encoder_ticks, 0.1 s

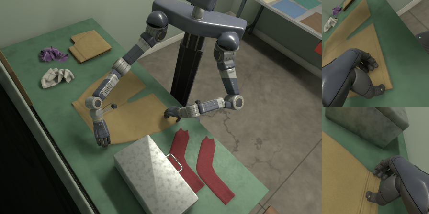R joints 27 61 -44 34 67 -64 -56, 676 -259 828, 0 0 -100, 72 69 0, 45, tips 15 17 124, 21 77 125, 4 77 125, -12 77 122, -28 79 109. L joints 43 44 -82 92 78 -83 -69, 372 52 818, 0 0 -100, 37 93 0, 45, tips 15 -17 124, 21 -76 125, 4 -77 125, -12 -77 122, -28 -80 109. Torso joints 573. Base. Camera 1205 153 2041, -58 -13 -80, -35 93 10
2354,2744,1552,2433,2813,1321,1410,45,15,17,124,21,77,125,4,77,125,-12,77,122,-28,79,109,2536,2546,1114,3097,2938,1103,1265,45,15,-17,124,21,-76,125,4,-77,125,-12,-77,122,-28,-80,109,573,0,0,2048

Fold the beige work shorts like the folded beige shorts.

2351,2743,1553,2425,2814,1325,1405,45,15,17,124,21,77,125,4,77,125,-12,78,122,-27,79,109,2538,2542,1112,3093,2935,1106,1260,45,15,-16,124,21,-76,126,4,-77,125,-12,-78,122,-28,-79,109,573,0,0,2048
